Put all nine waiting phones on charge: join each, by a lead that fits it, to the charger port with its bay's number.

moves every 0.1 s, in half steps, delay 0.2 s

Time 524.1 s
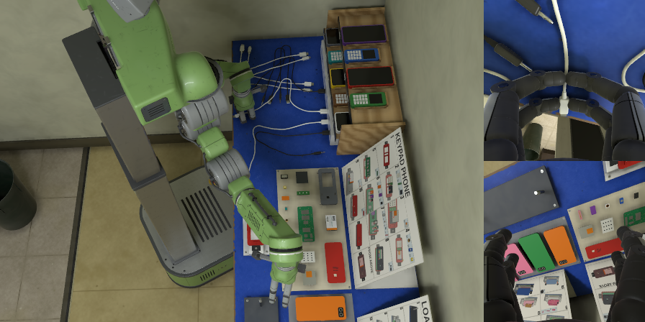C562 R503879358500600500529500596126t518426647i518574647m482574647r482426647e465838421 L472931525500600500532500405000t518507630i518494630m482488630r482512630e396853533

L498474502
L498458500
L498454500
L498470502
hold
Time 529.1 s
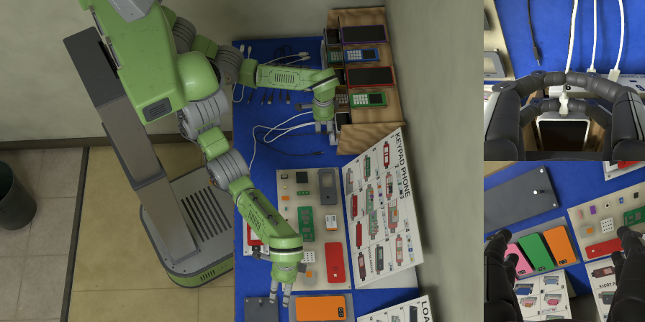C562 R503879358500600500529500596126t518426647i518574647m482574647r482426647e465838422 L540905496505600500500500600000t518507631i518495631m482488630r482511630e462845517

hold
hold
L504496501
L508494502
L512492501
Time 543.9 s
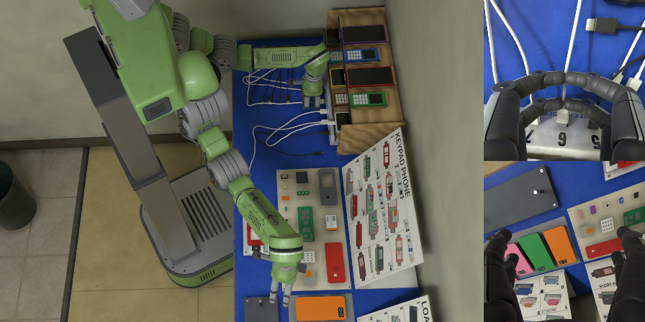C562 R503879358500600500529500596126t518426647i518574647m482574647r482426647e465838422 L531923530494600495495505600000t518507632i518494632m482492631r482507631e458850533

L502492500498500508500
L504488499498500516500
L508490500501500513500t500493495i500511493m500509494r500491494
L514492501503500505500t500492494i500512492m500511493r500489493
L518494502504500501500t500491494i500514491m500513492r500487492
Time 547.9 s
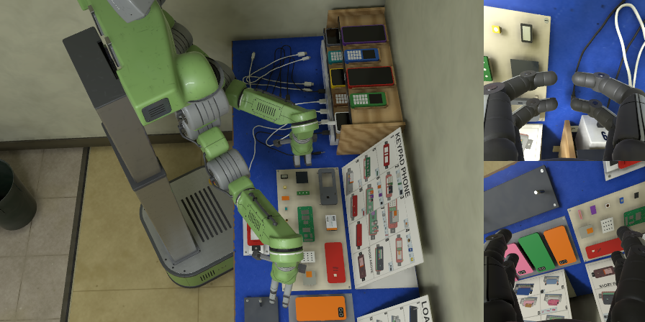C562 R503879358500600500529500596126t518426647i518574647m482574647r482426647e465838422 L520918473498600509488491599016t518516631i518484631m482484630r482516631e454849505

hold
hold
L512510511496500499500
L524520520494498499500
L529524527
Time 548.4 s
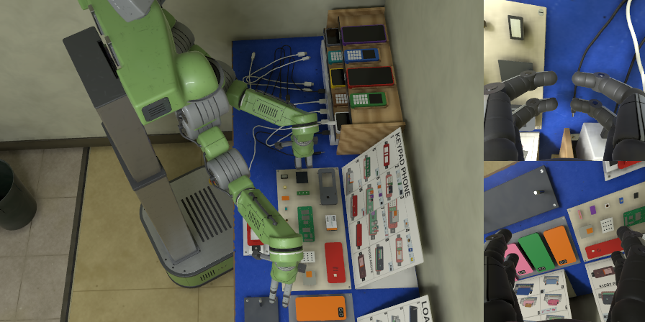C562 R503879358500600500529500596126t518426647i518574647m482574647r482426647e465838422 L521921474499600508488492599016t518516631i518484631m482484630r482516631e454849506

L527524527496500499500
L524524522
L515522516
L508520508500500498500
L503518503
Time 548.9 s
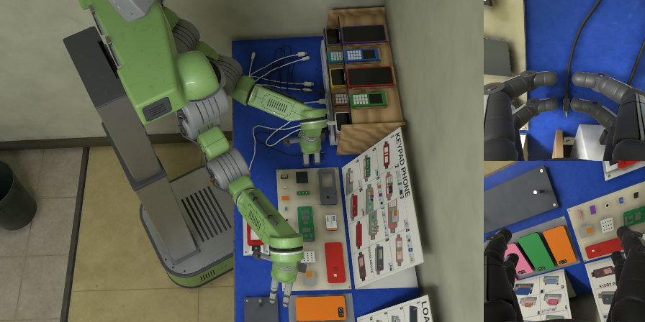C562 R503879358500600500529500596126t518426647i518574647m482574647r482426647e465838422 L528928480499600505487495599016t518516631i518484631m482484630r482516631e461845508

L500510500
hold
hold
Lt500497500i500501501m500501501r500497500
Lt500495500i500504501m500504501r500495500
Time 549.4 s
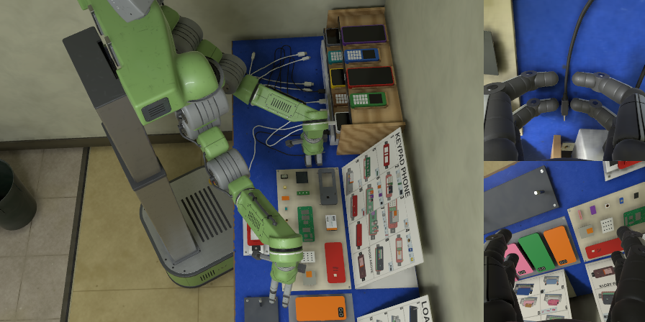C562 R503879358500600500529500596126t518426647i518574647m482574647r482426647e465838422 L529931480499600505487495599015t518516631i518485630m482485629r482516631e463843507

Lr500495500
Lt500496500i500504501m500504501r500495500
Lt500497500i500504501m500504501r500498500
Lt500497500i500504501m500499501r500500499
Lt500496500i500504500r500500499
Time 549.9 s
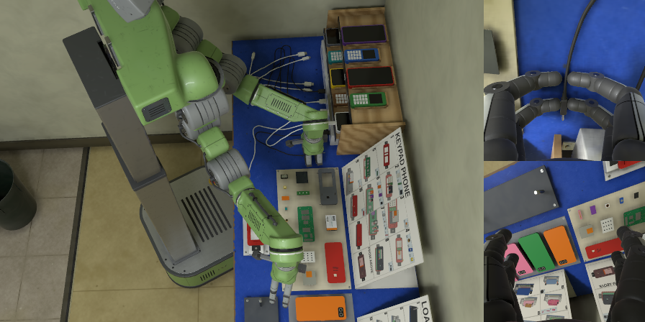C562 R503879358500600500529500596126t518426647i518574647m482574647r482426647e465838422 L530931480500600505487495599003t518509631i518490630m482489630r482511631e463844507

Lt500496500i500505500
Lt500496500
Lt500500499i500502500
Lt500498498i500504498m500504498r500496498
Lt500495496i500508495m500508496r500492496
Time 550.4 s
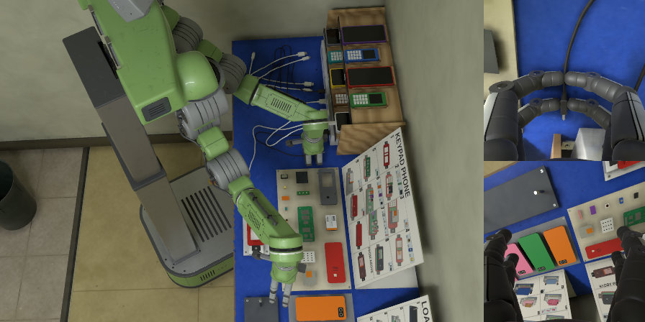C562 R503879358500600500529500596126t518426647i518574647m482574647r482426647e465838422 L530931480500600505487495599000t518507631i518492631m482488631r482512631e463843507

L493502503t500492495i500511493m500511494r500489494
L492490500i500510494m500510495r500490495
L489474495
L485460486t500494496
L477456476
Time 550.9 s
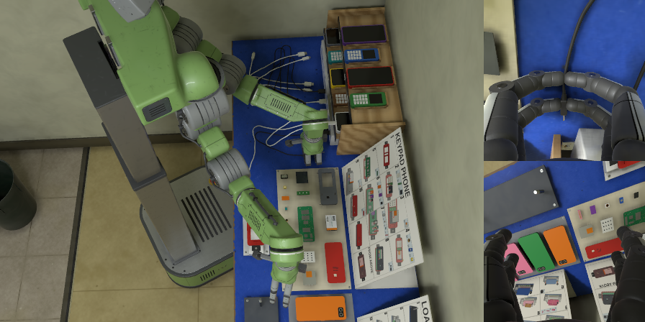C562 R503879358500600500529500596126t518426647i518574647m482574647r482426647e465838422 L529929480499600505487495599000t518506630i518493630m482490630r482510630e461845507

L475458474
L477462474
L485476484
hold
hold
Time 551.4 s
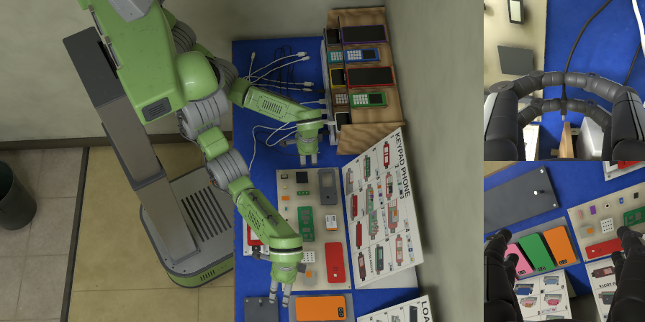C562 R503879358500600500529500596126t518426647i518574647m482574647r482426647e465838422 L524919474500600505487495599000t518506630i518493630m482490630r482510630e456848506

hold
L489474502t500493496i500512493m500511494r500489494
L479446503500502500500t500490494i500516490m500515491r500486491
L468422505500506500500t500490493r500485491
L462410514500506500500i500516489
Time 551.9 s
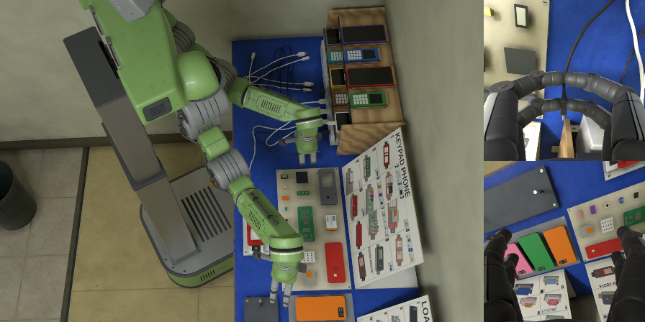C562 R503879358500600500529500596126t518426647i518574647m482574647r482426647e465838422 L522914474500600505488495599000t518506630i518493631m482490630r482510630e454849507

L463416539500506500500
L467430566502508502500
L474456588502510502500
L483480601502508502500
L497502606502506502500
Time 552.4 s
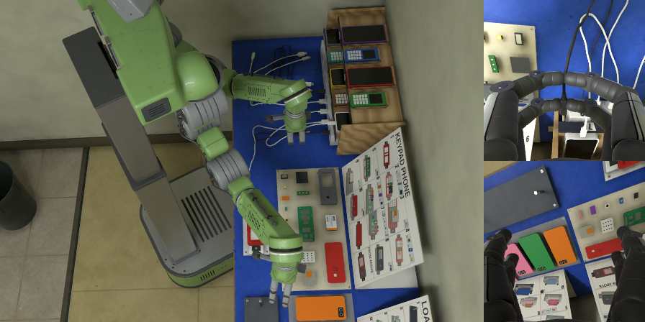C562 R503879358500600500529500596126t518426647i518574647m482574647r482426647e465838422 L514894487501600504495496600000t518506630i518493631m482490630r482510630e444851515

Re500502498 L513518604502504502500e494496538
L532532593m500516491
L548540578500502502500
L566534554496502501500
L577518530493502503500t500489493
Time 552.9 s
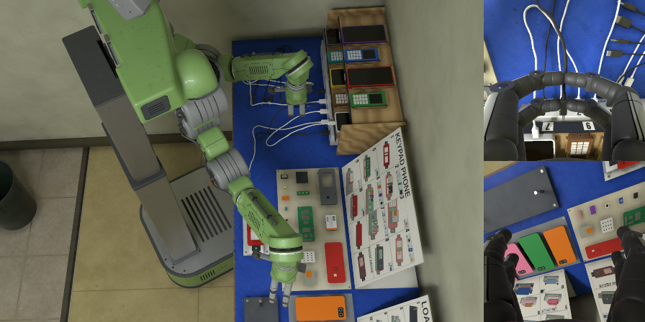C562 R503879358500600500529500596126t518426647i518574647m482574647r482426647e465838422 L520900512499600504499496600000t518506630i518493631m482490630r482510630e446851525

L567506513i500517489
L546500506498500500500
L520498501r500484490
hold
hold
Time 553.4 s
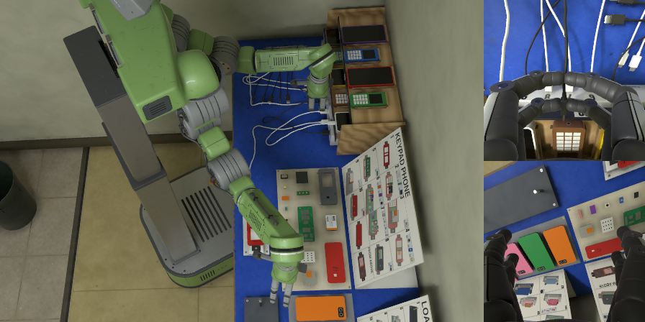C562 R503879358500600500529500596126t518426647i518574647m482574647r482426647e465838422 L535903517496600500500500600000t518506631i518493631m482490630r482510630e460844526

hold
L502502511498502498500e505514503
L506506518e506512508
L509506514500502498500
L509500504
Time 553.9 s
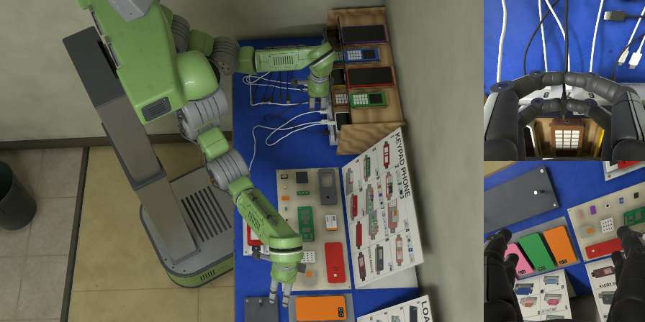C562 R503879358500600500529500596126t518426647i518574647m482574647r482426647e465839421 L535904518498600500500500600000t518506631i518493631m482490630r482510630e460847527

L506502499
L504502499
L502502500
hold
hold
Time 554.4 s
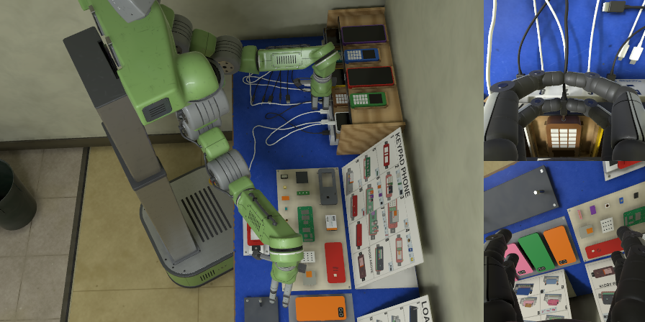C562 R503879358500600500529500596126t518426647i518574647m482574647r482426647e465839421 L538905519498600500501500600000t518506631i518493631m482490630r482510630e462845527

L504496501
L508496500
L512496501
L516494502
L518496502
L520494502
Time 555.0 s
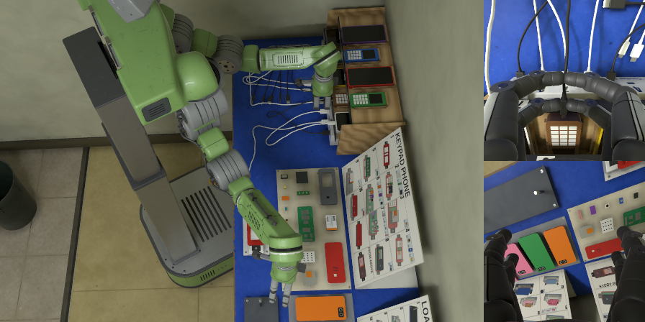C562 R503879358500600500529500596126t518426647i518574647m482574647r482426647e465839421 L539905519498600500501500600000t518506631i518493631m482490630r482510630e464844526

L516494502
hold
hold
L508494502
Lm500516490
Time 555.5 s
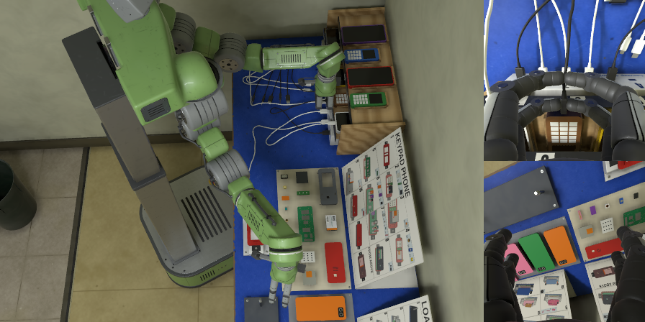C562 R503879358500600500529500596126t518426647i518574647m482574647r482426647e465839421 L541905519498600500501500600000t518506631i518493631m482490630r482510630e465843526

L502496500
L494498501
L494500501t500494495i500511492m500511494r500489494
Lt500503498i500500497m500501498r500499498
Lt500509499i500492499m500495500r500505500
Lt500510501i500490501m500493501r500507501
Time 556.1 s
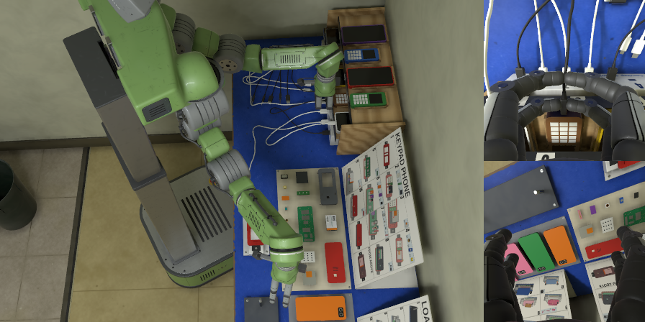C562 R503879358500600500529500596126t518426647i518574647m482574647r482426647e465839421 L541905519498600500501500600000t518507631i518493631m482490630r482510630e464844526

Li500491501m500494501r500506501
Li500496501r500503501
Lt500501500i500499500m500499500
L496496501t500499500
L492478500t500499500m500501500
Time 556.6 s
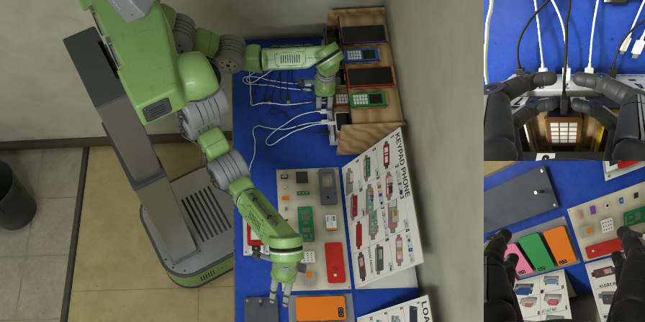C562 R503879358500600500529500596126t518426647i518574647m482574647r482426647e465839421 L540905519498600500501500600018t518517631i518483631m482483631r482517631e464843526

L485462505t500502500i500497500m500498500r500502500
L478470524500498500500t500504500m500497500r500503500
L472490549500494502500t500503500i500497500
L465500574500490502500
L457502589500488500500
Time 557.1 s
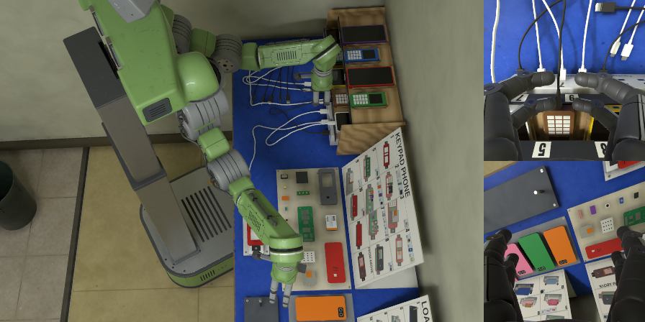C562 R503879358500600500529500596126t518426647i518574647m482574647r482426647e465839421 L536899524498600500499500600023t518520631i518481631m482481631r482519631e461845529

L454502596500488498500
L453500598500488500500
L453500598500488500500
L454502596502488500500
L454504596502488500500
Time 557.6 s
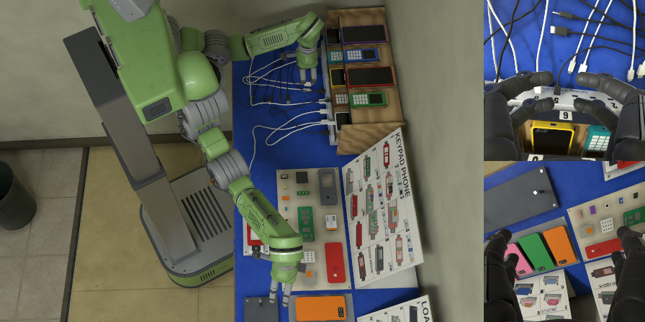C562 R503879358500600500529500596126t518426647i518574647m482574647r482426647e465839421 L525900549500600499488501599024t518520631i518480631m482480631r482520631e450851539

L454506594502490500500
L458526587500490500500
L465552574500490500500
L473578555502492500500
L481590539
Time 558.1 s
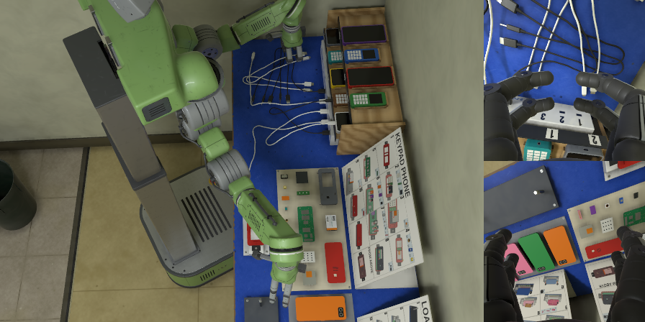C562 R503879358500600500529500596126t518426647i518574647m482574647r482426647e465839421 L514906573500600499478501598024t518520631i518480631m482480631r482520631e443854546

L486582527502498498500
L489562520500498498500
L493534511500498498500
hold
L498498500
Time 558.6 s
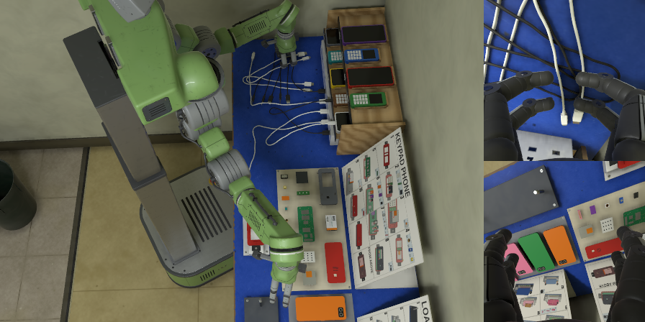C562 R503879358500600500529500596126t518426647i518574647m482574647r482426647e465839421 L511925580499600499475501597024t518520631i518480631m482480631r482520631e441858548

hold
hold
hold
L518506504497496514500t500494500i500505500m500505500r500494500
L536512506492492527500
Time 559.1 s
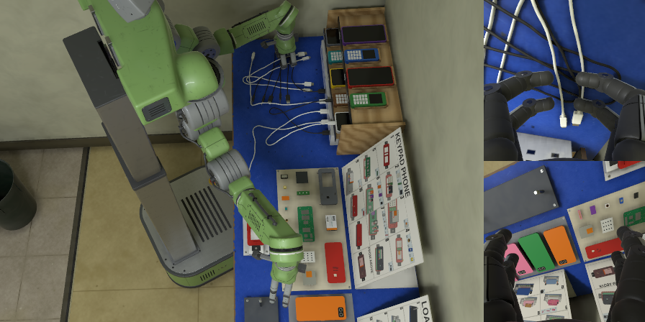C562 R503879358500600500529500596126t518426647i518574647m482574647r482426647e465839421 L511925580500600500475500597024t518520631i518480631m482480631r482520631e440858548

L541514507491494529500i500505500m500505500
L531516507493496523500t500499499i500503498m500504498r500496498
L518516504497496512500t500494496i500511494m500511494r500489494
L506514501500498502500t500501499i500501499m500501499r500498499
L498510500t500497499i500507498m500506498r500494498
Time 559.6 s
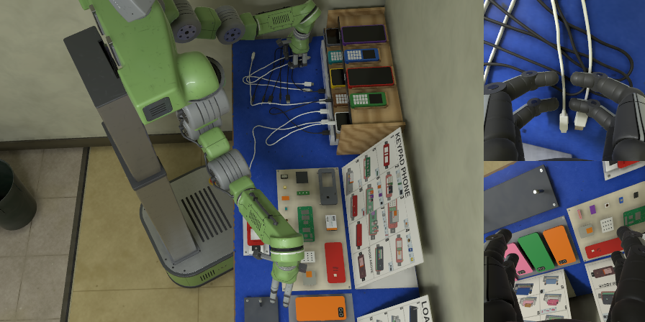C562 R503879358500600500529500596126t518426647i518574647m482574647r482426647e465839421 L519929581479598493470500595009t518513629i518488628m482489629r482511629e464842557

Lt500502502i500496503m500495503r500506504
Lm500496503r500507505
Lr500509505
Lr500508504
Lt500494501i500504501m500504501r500498502
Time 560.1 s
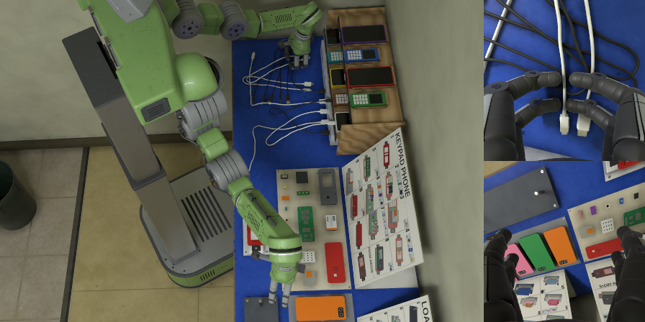C562 R503879358500600500529500596126t518426647i518574647m482574647r482426647e465839421 L519930581480598494470500595010t518513630i518488630m482488630r482511630e466841557

Lr500497501
Lt500495500i500505500m500504501r500496501
L494504501t500496500i500505500m500505501r500496501
L495496497t500496500i500505500r500496501
L494484490t500496500i500505500m500505500r500495500
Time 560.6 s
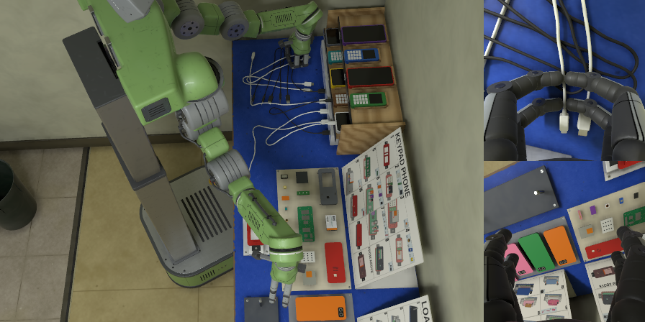C562 R503879358500600500529500596126t518426647i518574647m482574647r482426647e465839421 L519930582480598494470500595000t518507631i518492631m482492631r482509630e465841557

L496468489t500495499i500506499m500506499r500494499
L497452493t500495499i500507499m500507499r500493499
L497456497t500496497i500506496m500506496r500494496
L496478499t500490492i500516489m500515489r500484489
Lt500484486i500525480m500524480r500476480
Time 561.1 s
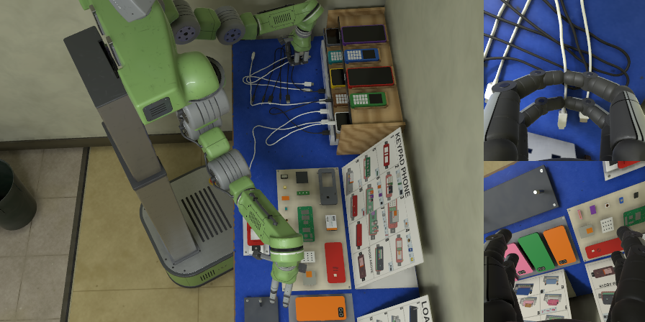C562 R503879358500600500529500596126t518426647i518574647m482574647r482426647e465839421 L519922580480598494470500595000t518505633i518493633m482494633r482508633e462844555

Lt500480483i500529475m500529475r500471475
Li500529475
Lm500528476
Lr500472477
L496496501
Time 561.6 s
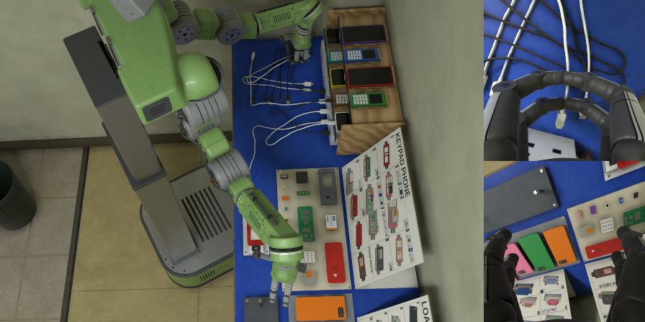C562 R503879358500600500529500596126t518426647i518574647m482574647r482426647e465839421 L519922580479598493470500595000t518504632i518494632m482495631r482507631e462844555

hold
hold
L498500502
hold
hold
hold
